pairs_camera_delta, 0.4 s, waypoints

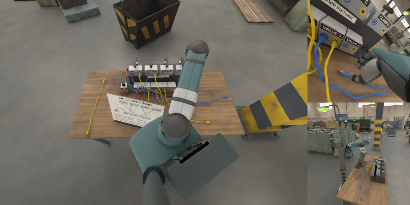R 203 -45 1056, -5 44 90, 38 -82 43, 29, tips 15 25 125, 21 69 126, 4 68 125. Base. Head -30 63. Camera 1811, 0 -45 -89

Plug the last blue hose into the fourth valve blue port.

position x=-9 y=+25 z=+52 rotation rx=+0.5 ry=-0.5 rz=-0.9 grip=-1 thumb thumb_x=+0 thumb_y=+1 thumb_z=+0 index index_x=+0 index_y=+0 index_z=+0 middle middle_x=+0 middle_y=-1 middle_z=+1 | base forward=+0 left=+0 turn_left=+0.0 | head pan=+0.1 tilt=+0.0
